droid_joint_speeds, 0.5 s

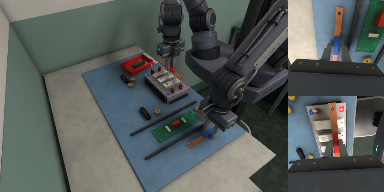R joints -13 29 21 108 -32 60 -37, 389 -53 116, 0 0 -100, -100 2 0, 15. L joints -11 31 -20 108 -15 41 3, 439 254 29, 0 0 -100, -3 -100 0, 26. Torso joints 453. Base. Camera 804 458 551, -34 -65 -68, -85 52 -6

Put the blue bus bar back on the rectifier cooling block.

[0.00, 0.07, -0.04, 0.06, -0.06, -0.12, 0.04, 1.00, 0.01, 0.03, 0.00, 0.00, 0.01, -0.03, 0.01, 1.00, 0.000, 0.000, 0.000, 0.000]
